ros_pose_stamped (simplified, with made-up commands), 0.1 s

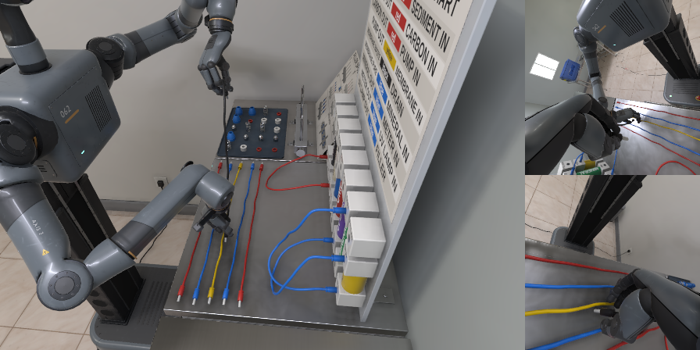R 465 -81 36, 37 0 -93, -72 62 -29, 29, tips 17 24 123, 26 69 124, 6 69 124, -15 70 121. L 461 129 384, 35 -7 -93, 53 84 14, 4, tips 15 -37 123, 24 -57 125, 6 -59 125, -13 -50 120. Base. Camera 664 -667 791, -10 74 -67, 99 11 -3
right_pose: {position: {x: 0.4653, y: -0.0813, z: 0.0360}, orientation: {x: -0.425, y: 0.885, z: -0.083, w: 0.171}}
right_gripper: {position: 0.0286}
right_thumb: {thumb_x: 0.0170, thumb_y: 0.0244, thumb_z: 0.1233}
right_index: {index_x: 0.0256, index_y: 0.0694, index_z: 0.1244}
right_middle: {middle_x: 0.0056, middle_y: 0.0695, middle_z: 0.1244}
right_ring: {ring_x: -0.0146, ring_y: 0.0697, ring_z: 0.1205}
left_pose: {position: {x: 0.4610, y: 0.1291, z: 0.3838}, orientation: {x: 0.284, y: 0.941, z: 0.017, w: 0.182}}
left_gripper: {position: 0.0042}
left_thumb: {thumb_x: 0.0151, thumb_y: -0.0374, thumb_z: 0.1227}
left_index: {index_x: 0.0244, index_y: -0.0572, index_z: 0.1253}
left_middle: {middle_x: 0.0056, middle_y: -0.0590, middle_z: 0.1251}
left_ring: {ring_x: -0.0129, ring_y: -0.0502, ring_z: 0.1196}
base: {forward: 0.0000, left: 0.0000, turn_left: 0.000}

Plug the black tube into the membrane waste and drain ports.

right_pose: {position: {x: 0.4653, y: -0.0812, z: 0.0361}, orientation: {x: -0.425, y: 0.885, z: -0.083, w: 0.171}}
right_gripper: {position: 0.0273}
right_thumb: {thumb_x: 0.0170, thumb_y: 0.0254, thumb_z: 0.1233}
right_index: {index_x: 0.0256, index_y: 0.0684, index_z: 0.1244}
right_middle: {middle_x: 0.0056, middle_y: 0.0685, middle_z: 0.1244}
right_ring: {ring_x: -0.0150, ring_y: 0.0695, ring_z: 0.1205}
left_pose: {position: {x: 0.4610, y: 0.1291, z: 0.3839}, orientation: {x: 0.284, y: 0.941, z: 0.017, w: 0.182}}
left_gripper: {position: 0.0000}
left_thumb: {thumb_x: 0.0194, thumb_y: -0.0557, thumb_z: 0.1158}
left_index: {index_x: 0.0235, index_y: -0.0438, index_z: 0.1203}
left_middle: {middle_x: 0.0056, middle_y: -0.0522, middle_z: 0.1220}
left_ring: {ring_x: -0.0132, ring_y: -0.0501, ring_z: 0.1195}
